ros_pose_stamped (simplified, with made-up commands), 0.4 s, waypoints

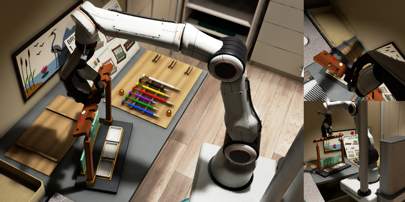R 587 21 1237, -47 -4 -88, 88 10 -47, 44, tips 21 36 176, 33 101 177, 9 101 178, -14 60 79, -31 60 72. Base. Camera 221 838 2159, 13 -67 -73, -96 -26 7
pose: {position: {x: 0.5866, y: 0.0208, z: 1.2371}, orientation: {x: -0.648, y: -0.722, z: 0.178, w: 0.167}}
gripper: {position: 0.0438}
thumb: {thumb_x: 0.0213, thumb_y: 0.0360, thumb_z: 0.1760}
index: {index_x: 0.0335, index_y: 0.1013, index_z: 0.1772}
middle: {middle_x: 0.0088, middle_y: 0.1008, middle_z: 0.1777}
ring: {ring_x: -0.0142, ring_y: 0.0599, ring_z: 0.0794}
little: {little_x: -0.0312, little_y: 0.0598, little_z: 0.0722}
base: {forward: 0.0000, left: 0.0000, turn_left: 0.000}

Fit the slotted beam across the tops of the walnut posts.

pose: {position: {x: 0.5712, y: 0.0182, z: 1.2348}, orientation: {x: -0.647, y: -0.722, z: 0.180, w: 0.167}}
gripper: {position: 0.0294}
thumb: {thumb_x: 0.0229, thumb_y: 0.0640, thumb_z: 0.1680}
index: {index_x: 0.0322, index_y: 0.0883, index_z: 0.1744}
middle: {middle_x: 0.0086, middle_y: 0.0845, middle_z: 0.1727}
ring: {ring_x: -0.0143, ring_y: 0.0603, ring_z: 0.0791}
little: {little_x: -0.0306, little_y: 0.0597, little_z: 0.0722}
base: {forward: -0.0001, left: 0.0000, turn_left: 0.000}
